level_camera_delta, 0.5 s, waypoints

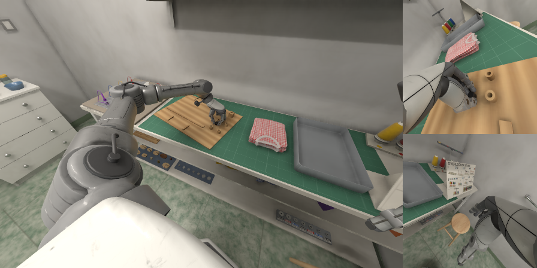R 311 223 47, 0 100 0, 99 0 -10, 104, tips 9 -10 133, 25 112 135, 7 113 135, -11 113 131. L 93 519 630, 0 100 0, -98 0 19, 12, tips 16 -34 134, 26 -62 135, 6 -63 135, -11 -44 67. Base. Camera 544, 0 70 71, 100 0 0

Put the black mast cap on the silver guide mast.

R500500500t500500500i500500500m500500500r500500500 L510465490500499500488t501488497i499505498m500506498r500499494 B500500500
